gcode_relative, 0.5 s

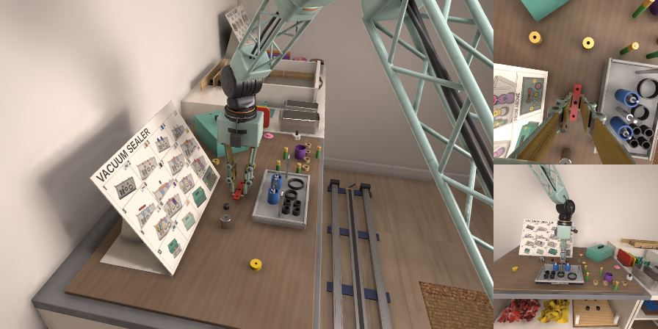R 582 -593 47, 0 0 -100, -100 -2 0, 26. Base. Camera 387 225 674, 17 -82 -55, -97 -22 2

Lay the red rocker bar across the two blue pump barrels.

G91 G1 X0.0 Y0.0 Z-0.3 A0.0 B0.0 C0.0 S13.0
